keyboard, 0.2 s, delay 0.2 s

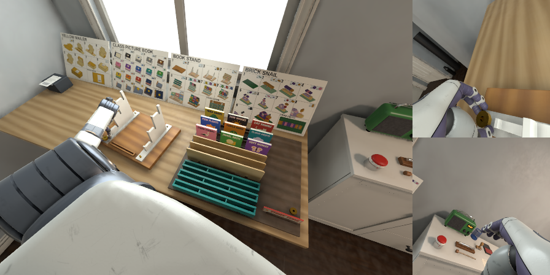R 594 373 47, 32 85 42, 50 -53 68, 96, tips 15 -12 123, 21 106 124, 4 106 125, -13 107 122, -28 104 102. L -536 701 540, 0 100 0, 97 0 22, 26, tips 17 -26 124, 24 -67 125, 6 -67 125, -9 -40 59, -21 -40 54. Base. Head 37 52. Camera 750, 0 79 61, 100 0 0

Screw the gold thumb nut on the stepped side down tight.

L> e19 x21 thumb 1 -5 -2 index -1 3 -1 middle 0 3 -1 ring 0 0 -2 little 0 0 -2
